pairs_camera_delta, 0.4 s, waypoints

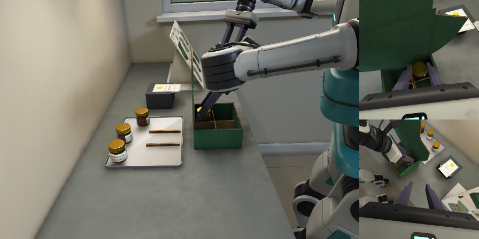R 184 -255 1008, -35 92 18, -63 -37 68, 45. L 84 -38 922, -50 69 53, 18 -51 84, 48. Base. Camera 523, -5 -86 -51

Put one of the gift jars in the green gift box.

R: position x=+0 y=+0 z=+0 | L: position x=+0 y=+11 z=+7 grip=+12 | base forward=+0 left=+0 turn_left=+0.0
